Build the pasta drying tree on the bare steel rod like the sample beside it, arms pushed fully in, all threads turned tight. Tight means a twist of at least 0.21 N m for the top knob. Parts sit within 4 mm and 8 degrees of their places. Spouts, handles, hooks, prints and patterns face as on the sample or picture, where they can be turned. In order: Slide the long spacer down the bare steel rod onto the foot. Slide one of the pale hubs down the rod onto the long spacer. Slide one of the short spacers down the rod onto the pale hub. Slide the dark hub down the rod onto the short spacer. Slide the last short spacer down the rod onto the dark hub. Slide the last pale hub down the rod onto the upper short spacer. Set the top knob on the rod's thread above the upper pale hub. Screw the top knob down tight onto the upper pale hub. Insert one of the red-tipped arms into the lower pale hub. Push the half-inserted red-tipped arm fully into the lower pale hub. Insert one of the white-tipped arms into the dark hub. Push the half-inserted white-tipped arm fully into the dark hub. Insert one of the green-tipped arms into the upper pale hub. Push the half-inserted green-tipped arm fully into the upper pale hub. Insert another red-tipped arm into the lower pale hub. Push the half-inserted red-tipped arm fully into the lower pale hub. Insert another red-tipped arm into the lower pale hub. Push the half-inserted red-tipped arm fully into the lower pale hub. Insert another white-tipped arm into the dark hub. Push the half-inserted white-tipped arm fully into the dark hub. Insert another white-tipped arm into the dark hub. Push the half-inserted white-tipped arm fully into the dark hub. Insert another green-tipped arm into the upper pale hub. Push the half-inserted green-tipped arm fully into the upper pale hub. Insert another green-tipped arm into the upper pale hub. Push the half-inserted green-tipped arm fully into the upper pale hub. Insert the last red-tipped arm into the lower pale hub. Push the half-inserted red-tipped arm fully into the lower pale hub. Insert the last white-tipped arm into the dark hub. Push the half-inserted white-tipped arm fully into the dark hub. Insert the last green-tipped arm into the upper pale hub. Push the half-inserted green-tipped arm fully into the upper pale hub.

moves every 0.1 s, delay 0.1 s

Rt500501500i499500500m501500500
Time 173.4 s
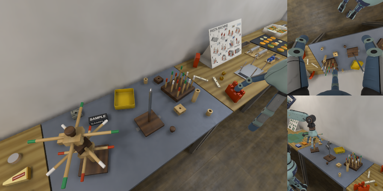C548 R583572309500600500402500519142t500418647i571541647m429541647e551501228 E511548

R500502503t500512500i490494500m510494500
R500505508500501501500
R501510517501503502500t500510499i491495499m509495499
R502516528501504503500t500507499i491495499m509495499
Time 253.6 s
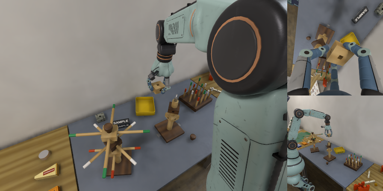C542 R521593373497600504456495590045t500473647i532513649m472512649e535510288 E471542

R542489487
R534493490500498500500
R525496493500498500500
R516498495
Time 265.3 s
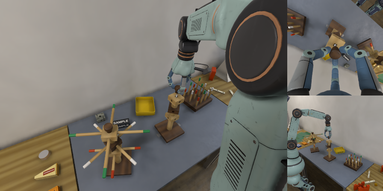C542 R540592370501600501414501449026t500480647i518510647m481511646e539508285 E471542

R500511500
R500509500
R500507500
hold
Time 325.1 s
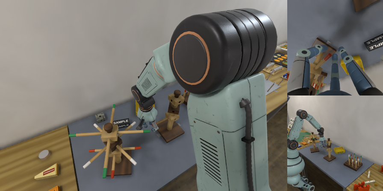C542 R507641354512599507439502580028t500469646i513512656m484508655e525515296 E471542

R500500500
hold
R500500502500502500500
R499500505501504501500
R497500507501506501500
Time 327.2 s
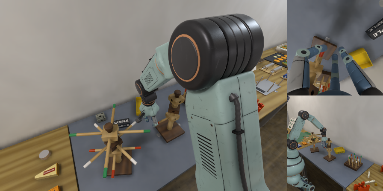C542 R510641363511599507455499589029t500468646i513512656m484508655e525518301 E471542

R509500506
hold
hold
hold
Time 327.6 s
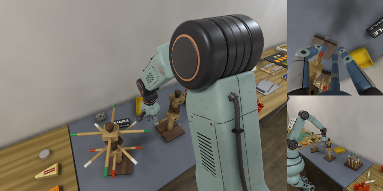C542 R511641364511599506456499590029t500467646i513512656m484508655e526518302 E471542

R504501501
R499500498t500501500
R493497495
R487492492
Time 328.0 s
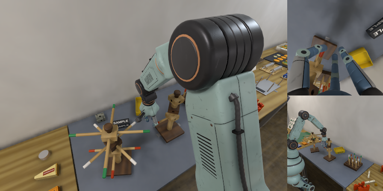C542 R509641362511599507455499589029t500468646i513512656m484508655e525518300 E471542

R487485495502501500500
R493479502504504502500
R500476511506508504500
R505476518507512505500
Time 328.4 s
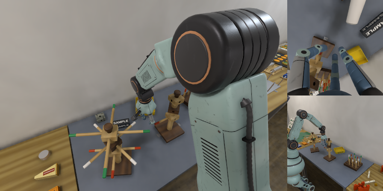C542 R505634362510599511458494591029t500468646i513512656m484508655e525515296 E471542

R509478522509513506500
R512480524510514506500
R514482525510514506500
R514484526509514506500
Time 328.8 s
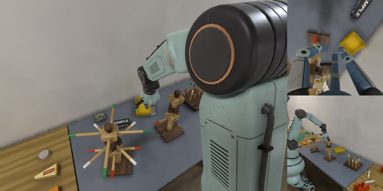C542 R509624372504597522479479595029t500468646i513512656m484508655e529512292 E471542

R515484527510515506500
R517485526510515506500
R518486525510514506500
R518487525510514506500
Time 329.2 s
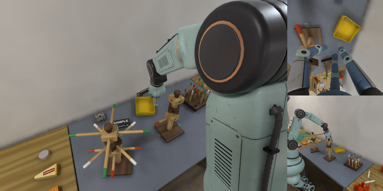C542 R516618384502594535502465594029t500468646i513512656m484508655e532512291 E471542

R519488525510514506500
R520489524510513507500
R521490524510513507500
R522492522510514507500
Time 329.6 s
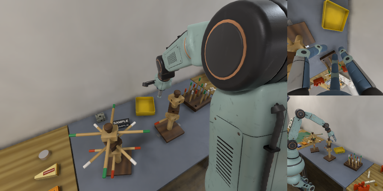C542 R524612395501588548525453585029t500468646i513512656m484508655e534511291 E471542

R523493521510513508500
R524494520511513508500
R525496518511513508500
R525498515510512508500
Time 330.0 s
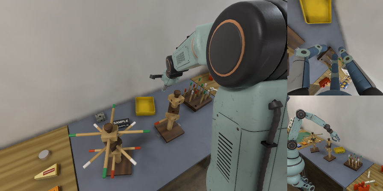C542 R534609405502579561547445570029t500468646i513512656m484508655e536512293 E471542

R522499512509510507500
R518501509508508506500
R515501507507507506500
R511501504505505504500
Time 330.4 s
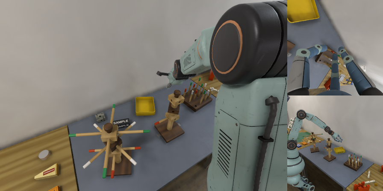C542 R543609410503571570562443555029t500468646i513512656m484508655e538513295 E471542

hold
R502500500
hold
hold
R503501501501501501500
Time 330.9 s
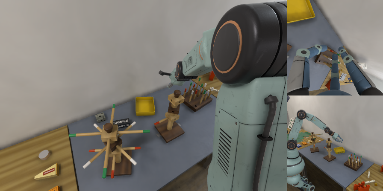C542 R545609410504569572565443551029t500468646i513512656m484508655e539513296 E471542

R507502502503503502500
R515504504505506504500
R521505506507509506500
R526507506509510508500
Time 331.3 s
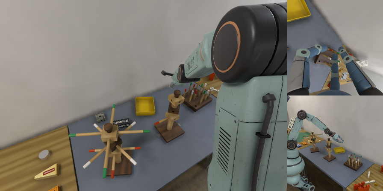C542 R550610412506565575570443543029t500468646i513512656m484508655e540513297 E471542

R528509505511510510500
R527512503512509510500
R526513502512509510500
R525515500512508511500
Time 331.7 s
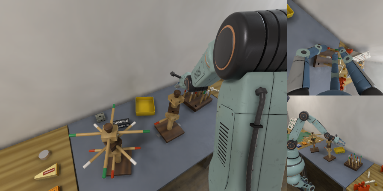C542 R561614414509554584583449524029t500468646i513512656m484508655e543516302 E471542

R524516499513508511500
R521517499513508511500
R518518499512508511500
R516519499513508511500
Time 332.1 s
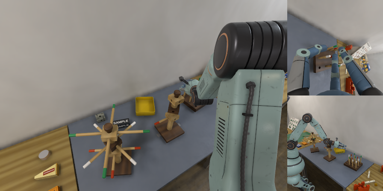C542 R571620414511539591592462505029t500468646i513512656m484508655e548522310 E471542

R515520498513508511500
R513521499513509510500
R512521500513509510500
R511522501512508509500
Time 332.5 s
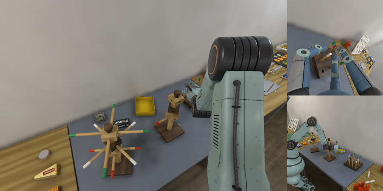C542 R577629413518524595597478487029t500468646i513512656m484508655e552532322 E471542

R510523502511507508500
R508521505508505506500
R507518507505503503500
R505513507
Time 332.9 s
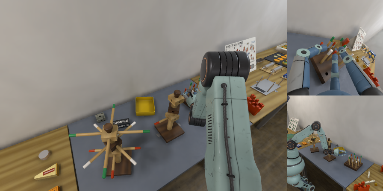C542 R581638415525513596597491476029t500468646i513512656m484508655e554545332 E471542

R502508505501500501500
hold
R500501501
hold
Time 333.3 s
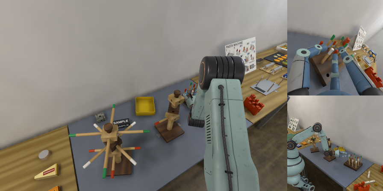C542 R582641417525511596597493476029t500468646i513512656m484508655e555550335 E471542

R500500500
R500500500
R502504502
R504509505
R505514508499500500500
R505516511
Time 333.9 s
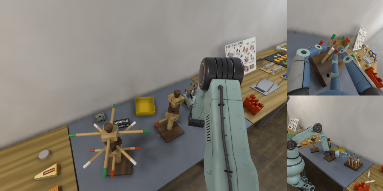C542 R583642418525511596597492476029t500468646i513512656m484508655e556552336 E471542

R504515512
R502512513
R500508510
R500505506
